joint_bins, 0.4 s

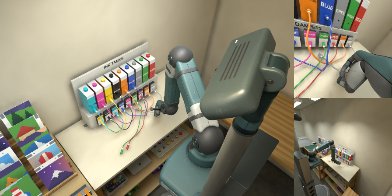R joints 28 54 127 -42 31, 485 -191 44, 27 21 -94, 61 -79 -1, 0, tips 18 37 106, 20 49 107, 7 45 63. Torso joints 788. Base. Camera -110 531 1197, 46 -50 -74, -73 -68 1

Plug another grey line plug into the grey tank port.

128 124 130 130 128 0 128 128 128 128 128 128 128 128 128 128 128 128 128
